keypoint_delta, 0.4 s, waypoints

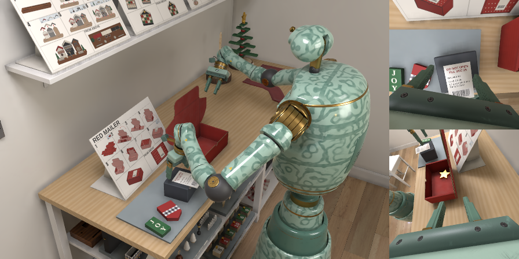R 91 918 1808, -37 70 -61, -86 0 52, 43. L -61 1013 1271, -15 98 16, 71 -1 71, 93. Base. Camera 1143, 0 54 84, 100 -1 0

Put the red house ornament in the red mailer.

R500500500500500500500500500 L477508358513501493495501514
